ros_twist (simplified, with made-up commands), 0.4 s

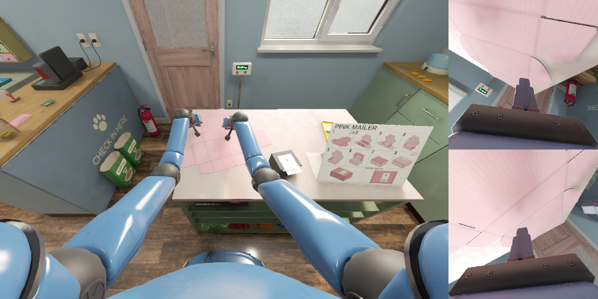R 808 -17 938, 60 26 -76, 2 94 33, 0. L 838 160 938, 63 -18 -75, -14 93 -33, 0. Base. Head 0 50. Camera 111 -3 1558, 64 0 -77, 0 -100 0

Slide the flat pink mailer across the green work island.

right_twist: {linear: {x: 0.000, y: -0.001, z: -0.001}, angular: {x: 0.01, y: -0.01, z: 0.00}}
right_gripper: {position: 0.000}
left_twist: {linear: {x: 0.000, y: 0.000, z: 0.000}, angular: {x: 0.00, y: 0.00, z: 0.00}}
left_gripper: {position: 0.000}
cmd_vel: {linear: {x: -0.131, y: 0.120}, angular: {z: -0.184}}
head: {pan: 0.00, tilt: 0.00}
